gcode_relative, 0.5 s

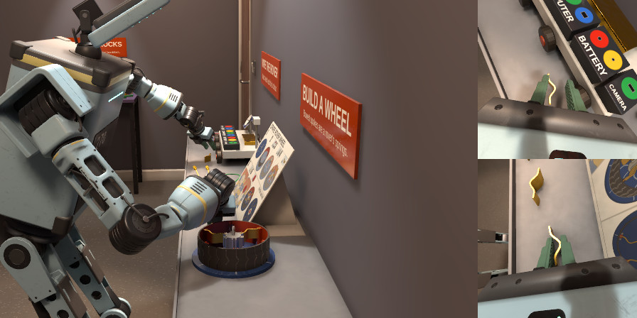R 407 38 19, -11 60 -79, 99 17 -1, 14. L 351 812 66, 37 55 -75, 84 -54 2, 33. Camera 496 -1443 630, -1 96 -27, 100 1 0

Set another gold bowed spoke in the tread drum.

T1 G91 G1 X2.0 Y-10.5 Z54.6 A0.0 B-0.1 C-3.1 S0.0
